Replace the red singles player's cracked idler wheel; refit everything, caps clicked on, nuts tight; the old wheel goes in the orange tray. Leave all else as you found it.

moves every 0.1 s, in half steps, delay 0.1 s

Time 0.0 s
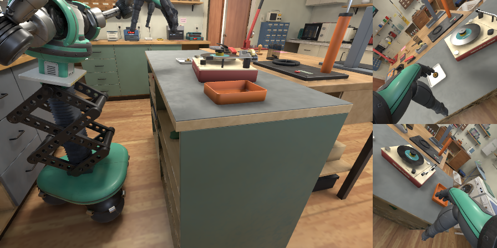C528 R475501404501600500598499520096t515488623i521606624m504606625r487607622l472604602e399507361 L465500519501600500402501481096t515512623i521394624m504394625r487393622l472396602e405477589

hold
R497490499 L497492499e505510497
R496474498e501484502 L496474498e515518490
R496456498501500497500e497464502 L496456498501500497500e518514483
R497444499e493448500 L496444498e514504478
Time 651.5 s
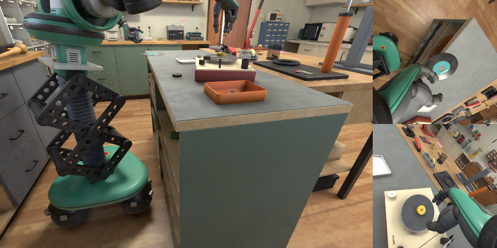C528 R536502473501600500571500570051t515514624i523580625m506580625r490540566l478539560e472481390 L414517630599517499517401500035t515479625i524428626m506428625r490460566l478461559e302482582

hold
hold
hold
hold
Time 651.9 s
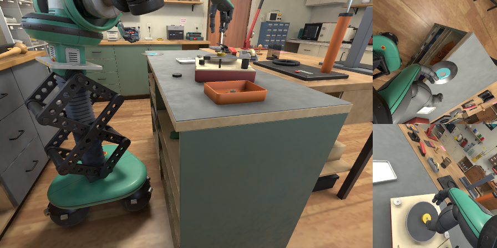C528 R534502479501600500569500572051t515514624i523580625m506580625r490540566l478539560e472481394 L408517632598517502517401501035t515479625i524428626m506428625r490460566l478461559e296482581

hold
L498520501501500497500
L502540499499500496500
L502562496500500493500
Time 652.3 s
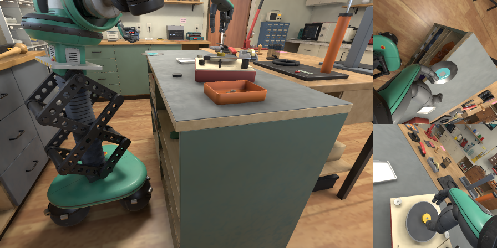C528 R534502479501600500569499572051t515514624i523580625m506580625r490540566l478539560e472481394 L408518633599516502516401501035t515479625i524428626m506428625r490460566l478461559e296482581

L502576499502500492500
L501586497502500492500
L501588497500500493500
L503580498500500493500
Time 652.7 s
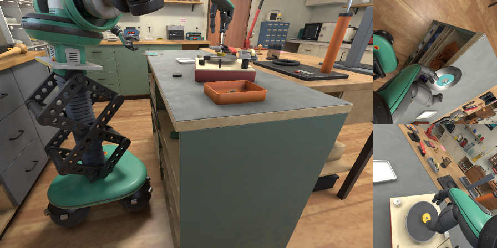C528 R534502479501600500569499572051t515514624i523580625m506580625r490540566l478539560e472481394 L408533632599511502511401500035t515479625i524428626m506428625r490460566l478461559e297485581

L502570499500498493500
L501548497501498494500
L499530498
L500512500
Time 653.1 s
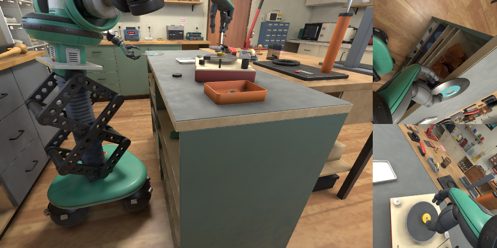C528 R534502479501600500569500572051t515514624i523580625m506580625r490540566l478539560e472481394 L409548632600506503506400500035t515479625i524428626m506428625r490460566l478461559e299488583

L500504500
hold
L500500500499500498500
hold
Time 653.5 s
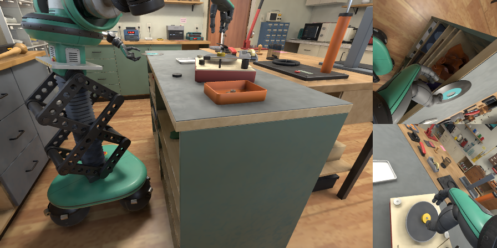C528 R534502479501600500569499572051t515514624i523580625m506580625r490540566l478539560e472481394 L409549632600506503506400500035t515479625i524428626m506428625r490460566l478461559e300488583

L500500500500500500500
L500498500
hold
hold
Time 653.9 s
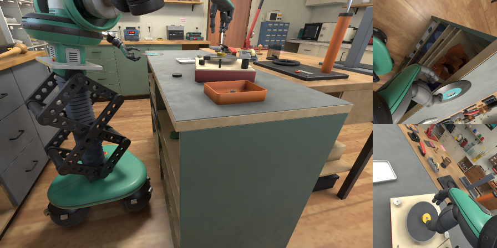C528 R534502479501600500569500572051t515514624i523580625m506580625r490540566l478539560e472481394 L409549632600505503505400500035t515479625i524428626m506428625r490460566l478461559e300489583

hold
L499498498
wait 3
L510500500
L519500499501500497500
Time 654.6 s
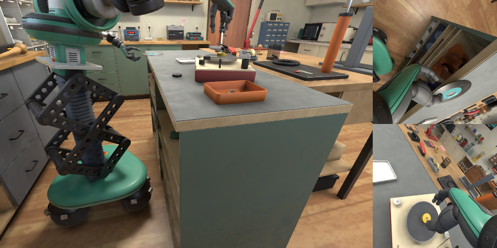C528 R534502479501600500569499572051t515514624i523580625m506580625r490540566l478539560e472481394 L409549631600505503505400500035t515479625i524428626m506428625r490460566l478461559e299488583

L523500499
L522500500501500497500
L521498503501500497500
L520498501
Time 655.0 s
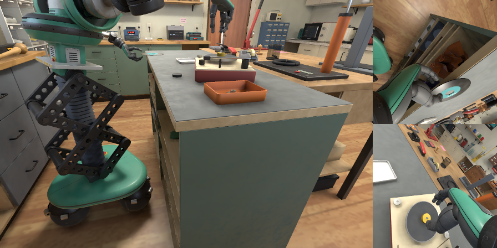C528 R534502479501600500569500572051t515514624i523580625m506580625r490540566l478539560e472481394 L414549632600503503503400500035t515479625i524428626m506428625r490460566l478461559e303490585

L519500499501500497500
L514500500
L509500499
L503498501
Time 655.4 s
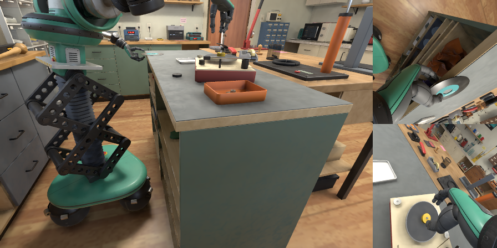C528 R534502479501600500569499572051t515514624i523580625m506580625r490540566l478539560e472481394 L417549631600502503502400500035t515479625i524428626m506428625r490460566l478461559e304491586

hold
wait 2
Lt500494500i500507500m500505500
hold
Lt500494500i500507500m500505500
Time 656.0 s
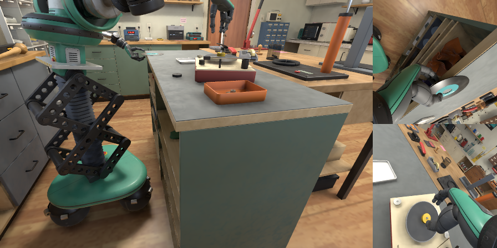C528 R534502479501600500569500572051t515514624i523580625m506580625r490540566l478539560e472481394 L417549631600502503502400500030t515476625i524431626m506431625r490460566l478461559e305491586

Lt499495500i500507500m500505500
Lt499495500i500507500m500505500
L500500500t500495500i499507500m500505500
Lt500494500i499507500m500505500
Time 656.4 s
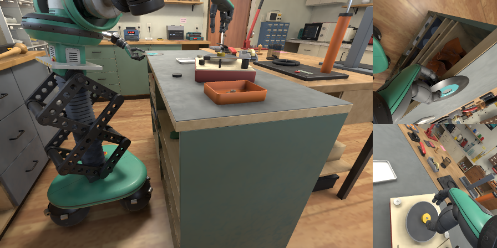C528 R534502479501600500569499572051t515514624i523580625m506580625r490540566l478539560e472481394 L417549631600502503502400500015t515469625i524440626m506437625r490460566l478461559e305491586

Lt500494500i500507500m500505500
Lt500494500i500507499m500505500
Lt500494500m500506500
Lt500494500m500506500
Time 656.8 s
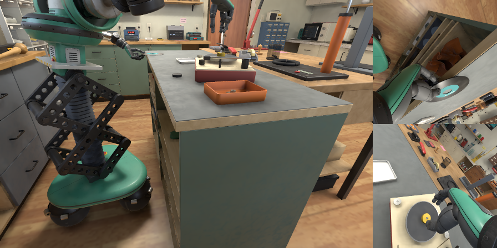C528 R534502479501600500569499572051t515514624i523580625m506580625r490540566l478539560e472481394 L417549632600502503502400500002t515463625i524448626m506443626r490460566l478461559e305491586

Lt500497499m500501499
Lt501490496i498507498m500502498r500500499
Lt502482493i497511496m499506496r500500497l500500498
Lt502478490i496514494m499509495l501500497
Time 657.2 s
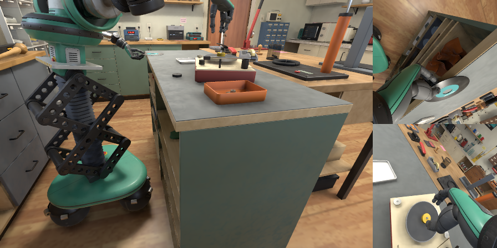C528 R534502479501600500569499572051t515514624i523580625m506580625r490540566l478539560e472481394 L417549632600502503502400500000t515460625i524448626m506446625r490460565l478461559e305491586

Lt502479491m499508496r500500497
Lt503478491r500500497l501499498
Lr500500497l500500498
L500498500r500500497l500500498
L500496500
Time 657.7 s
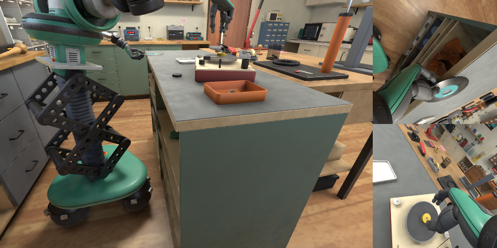C528 R534502479501600500569499572051t515514624i523580625m506580625r490540566l478539560e472481394 L417549631600502503502400500000t515459624i523448626m506447624r490460561l479460555e305491586

L500494500i497514494r500499497l500499498
L500492500
L500488500
L500484500t502478491r499499499l500499498
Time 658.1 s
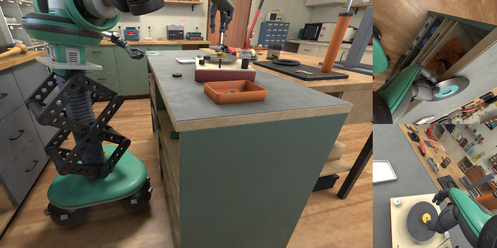C528 R534502479501600500569500572051t515514624i523580625m506580625r490540566l478539560e472481394 L417548632600502503502400500000t515460624i525449626m506447624r490459558l479459553e305490586

L500482500
L499480498
L499478498t503478491r500498499
L500476500
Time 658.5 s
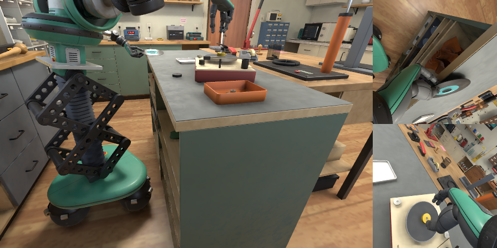C528 R534502479501600500569500572051t515514624i523580625m506580625r490540566l478539560e472481394 L417545632600502503502400500000t514460624i525450626m506447625r490459557l478458551e304489585

L500476500
L500478500
L500484500
hold
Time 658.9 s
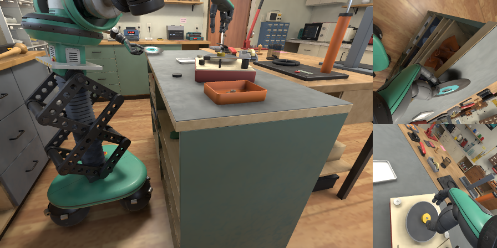C528 R534502479501600500569500572051t515514624i523580625m506580625r490540566l478539560e472481394 L417540632600502503502400500000t514460624i525450626m506447625r490457556l478458551e302488585

hold
hold
hold
hold
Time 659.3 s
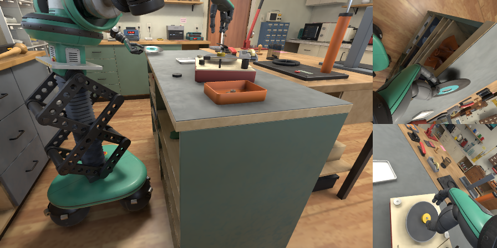C528 R534502479501600500569500572051t515514624i523580625m506580625r490540566l478539560e472481394 L417539632600502503502400500000t514460624i525450626m506447625r490457556l478458551e302488585

L505486497
L508472494
L515458490
L520448486499502498500
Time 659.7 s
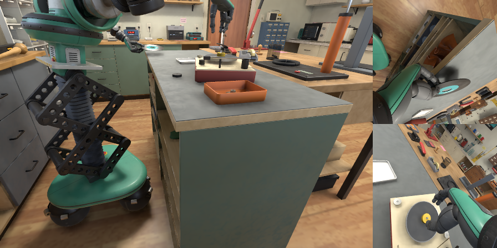C528 R534502479501600500569500572051t515514624i523580625m506580625r490540566l478539560e472481394 L418536631600502503502400500000t514460624i525450625m506447625r490457556l478458551e302487585

L531438474e506480505
L541438465497504499500e509484506
L551446451497506499500t504477491i495513494m500507497e517488510
L559464441496508501500
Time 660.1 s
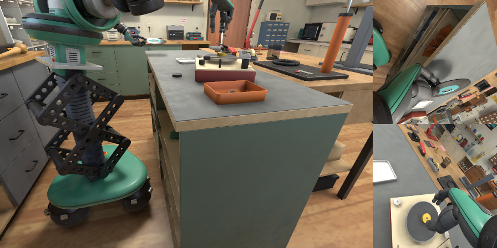C528 R534502479501600500569499572051t515514624i523580625m506580625r490540566l478539560e472481394 L425523625600501501501400501000t514460624i525450625m506447625r490457556l478458551e303485585

L563474436497508499500
L565484432497508499500
L564488430497510499500
L564488430496510501500
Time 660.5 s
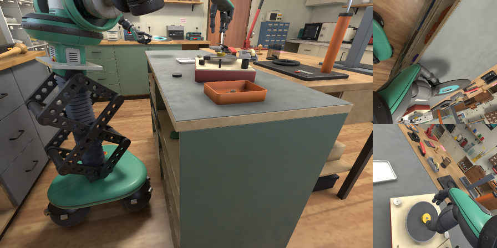C528 R534502479501600500569500572051t515514624i523580625m506580625r490540566l478539560e472481394 L438519611600502495502400503000t514460625i524450625m507446625r490457556l478458551e310484589

L565486432496510501500
L565486432496510501500e556490518
L565488432496510501500e559488515
L564488430496510498500e562482513
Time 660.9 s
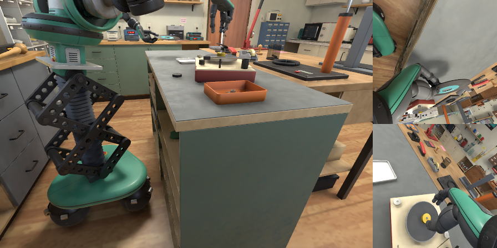C528 R534502479501600500569500572051t515514624i523580625m506580625r490540566l478539560e472481394 L452516596599502488503400506000t514460625i524450625m507446625r490457556l478458551e320483593

L564488430496510498500e569446509
L561488434497508499500e572420502
L561484437497508499500e576418494
L561488434496508501500t505478490m499508496e578440490
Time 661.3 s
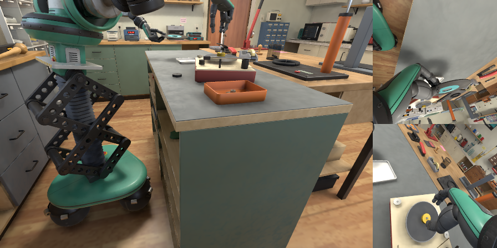C528 R534502479501600500569499572051t515514624i523580625m506580625r490540566l478539560e472481394 L467513579598501480502400509000t514460625i524450625m507446625r490457556l478458551e339469594

L563486433496510501500e577456489
L563486433496510501500e578472483
L558488436497508499500e569482484
L552492441497508499500e559490484
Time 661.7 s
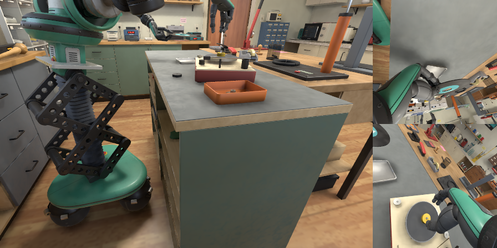C528 R534502479501600500569499572051t515514624i523580625m506580625r490540566l478539560e472481394 L478511567597500474504401512000t515460624i524450625m506447625r490457556l478458551e351462592

L542490452497506499500e549488483
L533492463497506499500e541484482
L523494477
L514496485
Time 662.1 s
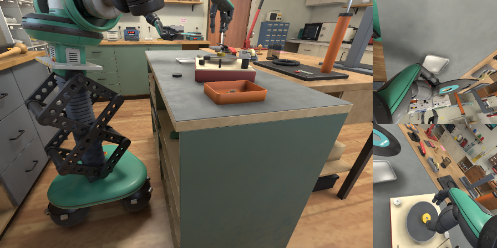C528 R534502479501600500569500572051t515514624i523580625m506580625r490540566l478539560e472481394 L486510557595500470504401514000t515460624i524450625m506447625r490457556l478458551e362460588

L507494493
hold
hold
L498500501
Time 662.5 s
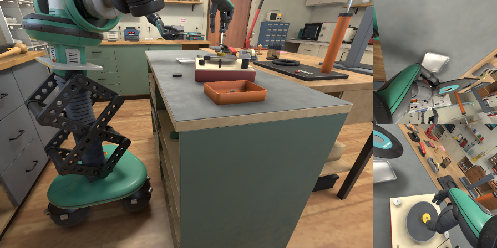C528 R534502479501600500569499572051t515514624i523580625m506580625r490540566l478539560e472482394 L488509556595500470504401514000t515460624i524450625m506447625r490457556l478458551e364458587

hold
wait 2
B500498500
B498495500
B495489500
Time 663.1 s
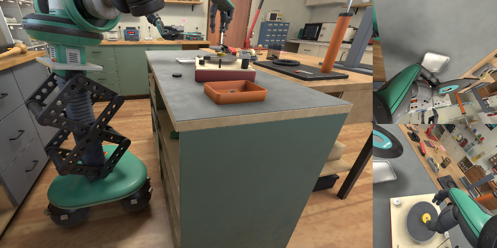C528 R534502478501600500569500572051t515514624i523580625m506580625r490540566l478539560e472482394 L488509556595500470504401514000t515460624i524450625m506447625r490457556l478458551e364459587

B492483500
L501498494500500500500 B490477500
B488471500
B486466500
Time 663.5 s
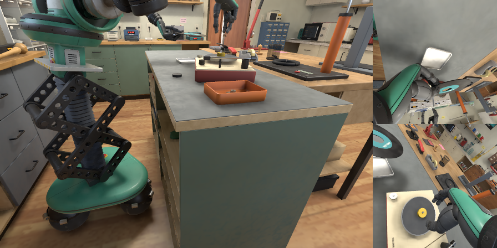C528 R537502471501600500569500572051t515514624i523580625m506580625r490540566l478539560e475482388 L491510548595500470504401514000t515460624i524450625m506447625r490457556l478458551e367459580

B484462501
L501498497 B483459501
B481456501
B480454500
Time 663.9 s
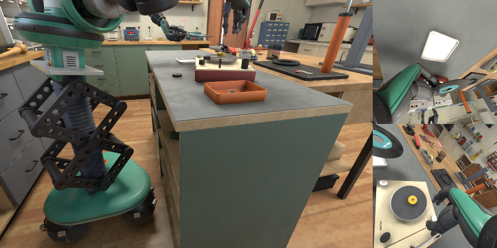C528 R545502455501600500569500572051t515514624i523580625m506580625r490540566l478539560e482482372 L498509532595500470504401514000t515460624i524450625m506447625r490457556l478458551e374459565

B480452500
B480451500
B480451501
B480453501
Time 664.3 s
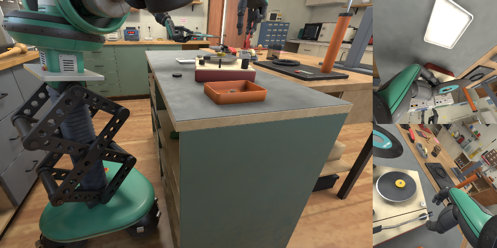C528 R554502435501600500569500572051t515514624i523580625m506580625r490540566l478539560e490482353 L507509512595500470504401514000t515460624i524450625m506447625r490457556l478458551e382459545

B480455500
B481457500
Lt506477491i495514494m499507497 B483460500
B485464500
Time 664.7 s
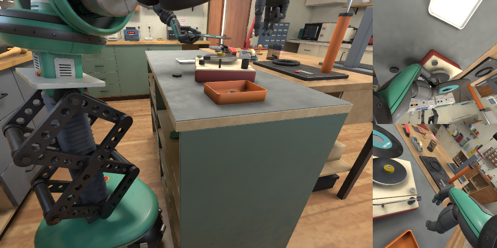C528 R562502414501600500569499572051t515514624i523580625m506580625r490540566l478539560e501482330 L516509491595500470504401514000t514460624i522449626m506447625r490457556l478458551e392459522

B487469500
B489474501
Lt505477490i503515494m500504498 B492480501
B494486500
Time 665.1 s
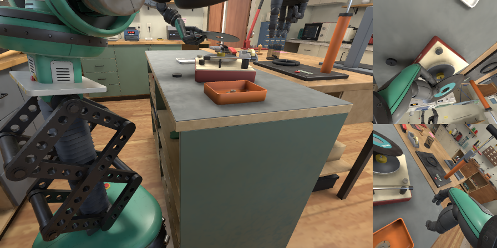C528 R568502403500600500569499572051t515514624i523580625m506580625r490540566l478539560e506482319 L521509480596500470504401514000t515460625i517448626m505448624r490457556l478458551e397459511

Lt504477490 B497492499
hold
Lt502478491
hold
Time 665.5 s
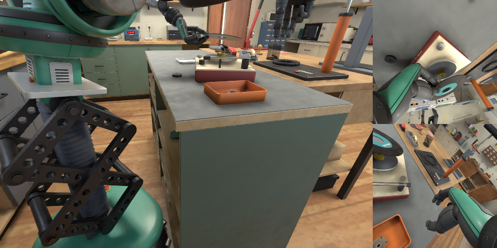C528 R569502401500600500569499572051t515514624i523580625m506580625r490540566l478539560e507482316 L522509478595500470504401514000t516459625i520448626m505448625r490457556l478458551e398459509

hold
hold
L502502499503502501500
L501508502504504499500
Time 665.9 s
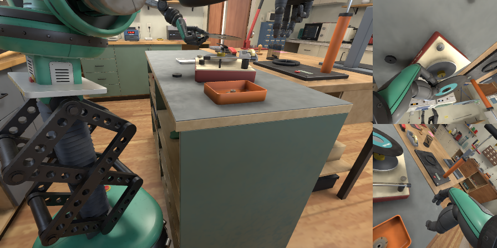C528 R568502401501600500569499572051t515514624i523580625m506580625r490540566l478539560e507482317 L522509478595500470504401514000t515460625i520448626m505448625r490457556l478458551e398459509

L501514504507506500500t501478491e506502498
L501516504509506499500e508500497
L503520505513508498500e509506499
L503526505514510500500e507514503
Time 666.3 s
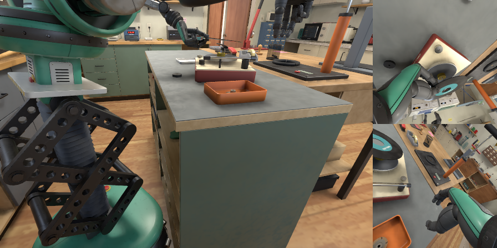C528 R568502401501600500569500572051t515514624i523580625m506580625r490540566l478539560e507482317 L522513479594501466504400508000t515460625i520448626m505447625r490457556l478458551e399459509

L502524506514512500500e508514502
L502522506513510498500e508516502
L502526503509506499500t500478490e508516502
L501528502504504499500e508516502
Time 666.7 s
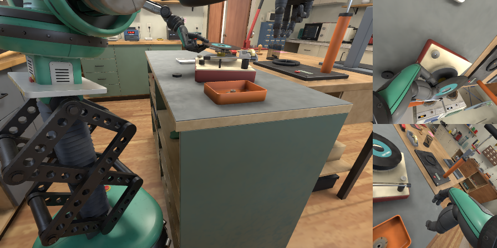C528 R568502401501600500569499572051t515514624i523580625m506580625r490540566l478539560e506482317 L523518480591504460503400498000t515460625i520448626m505447625r490457556l478458551e401462509

L500524500e506512501
L500516500502500499500
hold
hold
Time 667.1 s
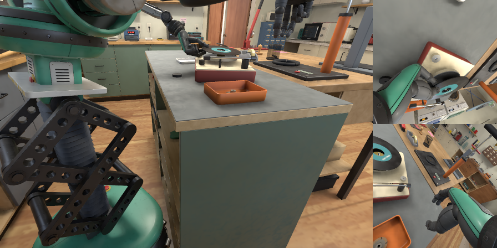C528 R568502401501600500569499572051t515514624i523580625m506580625r490540566l478539560e506482317 L523523480591505458503400496000t514459624i520448626m505447625r490457556l478458551e402465509

hold
hold
Lt500479491m500505498
hold
